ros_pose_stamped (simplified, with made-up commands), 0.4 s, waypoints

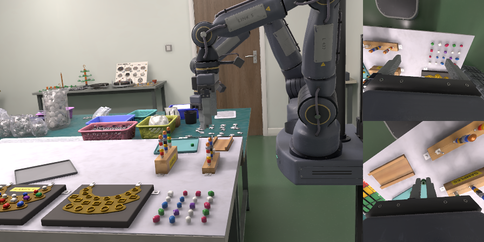R 439 -19 971, 0 -1 -100, 39 92 -1, 12. L 363 330 1079, 0 0 -100, 0 100 0, 110. Base. Camera 208 1390 1297, 22 -95 -21, -98 -20 -8
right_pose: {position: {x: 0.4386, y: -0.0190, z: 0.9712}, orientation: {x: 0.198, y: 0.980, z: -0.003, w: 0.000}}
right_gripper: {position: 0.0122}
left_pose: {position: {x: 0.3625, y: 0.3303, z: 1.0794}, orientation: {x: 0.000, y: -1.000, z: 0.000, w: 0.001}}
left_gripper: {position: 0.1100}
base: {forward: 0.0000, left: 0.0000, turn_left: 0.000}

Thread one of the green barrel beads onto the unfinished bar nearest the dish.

right_pose: {position: {x: 0.4055, y: 0.0461, z: 0.9744}, orientation: {x: 0.100, y: 0.995, z: -0.001, w: 0.001}}
right_gripper: {position: 0.0000}
left_pose: {position: {x: 0.3628, y: 0.3307, z: 1.0792}, orientation: {x: 0.000, y: -1.000, z: 0.000, w: 0.001}}
base: {forward: 0.0001, left: 0.0000, turn_left: 0.000}
